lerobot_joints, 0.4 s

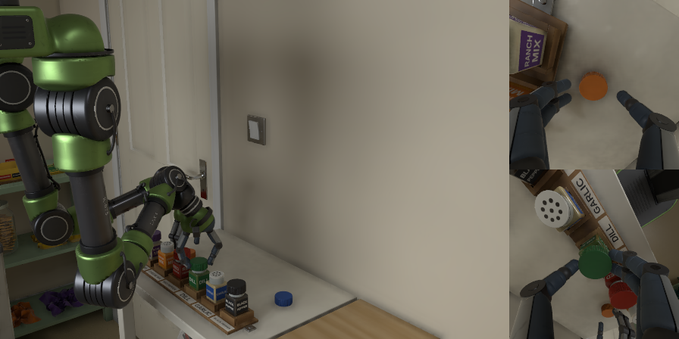R joints -35 0 117 -36 -96 -125, 438 -47 952, 1 0 -100, -86 50 0, 41, tips 0 -29 145, 12 29 146, -12 29 147. L joints -9 3 103 -18 -70 -153, 542 182 894, 0 0 -100, 95 31 0, 66, tips 0 42 146, 12 -41 146, -12 -40 146. Torso joints 689. Base. Camera -296 -1220 1596, 60 75 -27, 78 -62 -1
{"right_j1.pos": -35.3, "right_j2.pos": 0.0, "right_j3.pos": 116.7, "right_j4.pos": -36.1, "right_j5.pos": -95.7, "right_j6.pos": -124.9, "right_grip.pos": 33, "right_thumb_x.pos": 0.0, "right_thumb_y.pos": -29.3, "right_thumb_z.pos": 145.3, "right_index_x.pos": 11.5, "right_index_y.pos": 28.9, "right_index_z.pos": 146.4, "right_middle_x.pos": -11.5, "right_middle_y.pos": 29.0, "right_middle_z.pos": 146.8, "left_j1.pos": -8.8, "left_j2.pos": 3.2, "left_j3.pos": 103.1, "left_j4.pos": -17.9, "left_j5.pos": -70.3, "left_j6.pos": -152.6, "left_grip.pos": 52, "left_thumb_x.pos": 0.0, "left_thumb_y.pos": 42.4, "left_thumb_z.pos": 145.7, "left_index_x.pos": 11.5, "left_index_y.pos": -40.8, "left_index_z.pos": 146.3, "left_middle_x.pos": -11.5, "left_middle_y.pos": -40.5, "left_middle_z.pos": 146.3, "t1.pos": 688.6, "forward.pos": 0.0, "left.pos": 0.0, "turn_left.pos": 0.0}

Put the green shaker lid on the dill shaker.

{"right_j1.pos": -30.4, "right_j2.pos": 2.8, "right_j3.pos": 120.6, "right_j4.pos": -33.7, "right_j5.pos": -98.2, "right_j6.pos": -132.6, "right_grip.pos": 51, "right_thumb_x.pos": 0.0, "right_thumb_y.pos": -42.3, "right_thumb_z.pos": 145.3, "right_index_x.pos": 11.5, "right_index_y.pos": 42.1, "right_index_z.pos": 146.4, "right_middle_x.pos": -11.5, "right_middle_y.pos": 41.1, "right_middle_z.pos": 146.8, "left_j1.pos": -8.8, "left_j2.pos": 3.2, "left_j3.pos": 103.2, "left_j4.pos": -17.9, "left_j5.pos": -70.4, "left_j6.pos": -152.6, "left_grip.pos": 52, "left_thumb_x.pos": 0.0, "left_thumb_y.pos": 42.3, "left_thumb_z.pos": 145.8, "left_index_x.pos": 11.5, "left_index_y.pos": -41.2, "left_index_z.pos": 146.3, "left_middle_x.pos": -11.5, "left_middle_y.pos": -40.8, "left_middle_z.pos": 146.4, "t1.pos": 688.6, "forward.pos": 0.2, "left.pos": 0.0, "turn_left.pos": 0.0}
